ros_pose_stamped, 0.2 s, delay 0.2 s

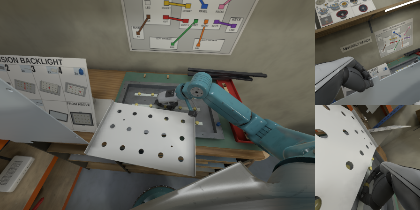R 474 -179 26, 20 -8 -98, 56 83 5, 4, tips 17 33 107, 18 58 108, 7 45 62. L 433 337 437, -1 -42 -91, -93 34 -15, 0, tips 14 -42 124, 20 -53 125, 4 -53 125. Base. Head -20 52. Camera 158 -25 486, 58 -21 -79, -34 -94 0
right_pose: {position: {x: 0.4739, y: -0.1789, z: 0.0256}, orientation: {x: 0.292, y: 0.950, z: -0.009, w: 0.109}}
right_gripper: {position: 0.0035}
right_thumb: {thumb_x: 0.0173, thumb_y: 0.0329, thumb_z: 0.1065}
right_index: {index_x: 0.0183, index_y: 0.0578, index_z: 0.1081}
right_middle: {middle_x: 0.0065, middle_y: 0.0450, middle_z: 0.0624}
left_pose: {position: {x: 0.4326, y: 0.3372, z: 0.4371}, orientation: {x: 0.549, y: -0.807, z: 0.177, w: 0.126}}
left_gripper: {position: 0.0000}
left_thumb: {thumb_x: 0.0145, thumb_y: -0.0419, thumb_z: 0.1238}
left_index: {index_x: 0.0195, index_y: -0.0525, index_z: 0.1250}
left_middle: {middle_x: 0.0043, middle_y: -0.0533, middle_z: 0.1247}
base: {forward: 0.0000, left: 0.0000, turn_left: 0.000}
head: {pan: -0.348, tilt: 0.906}

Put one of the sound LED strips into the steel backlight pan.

right_pose: {position: {x: 0.4735, y: -0.1791, z: 0.0148}, orientation: {x: 0.292, y: 0.950, z: -0.010, w: 0.108}}
right_gripper: {position: 0.0000}
right_thumb: {thumb_x: 0.0178, thumb_y: 0.0400, thumb_z: 0.1024}
right_index: {index_x: 0.0203, index_y: 0.0490, index_z: 0.1027}
right_middle: {middle_x: 0.0065, middle_y: 0.0446, middle_z: 0.0628}
left_pose: {position: {x: 0.4323, y: 0.3374, z: 0.4377}, orientation: {x: 0.549, y: -0.807, z: 0.177, w: 0.126}}
left_thumb: {thumb_x: 0.0182, thumb_y: -0.0678, thumb_z: 0.1117}
left_index: {index_x: 0.0197, index_y: -0.0320, index_z: 0.1148}
left_middle: {middle_x: 0.0047, middle_y: -0.0451, middle_z: 0.1202}
base: {forward: -0.0001, left: 0.0002, turn_left: 0.000}
head: {pan: -0.346, tilt: 0.906}
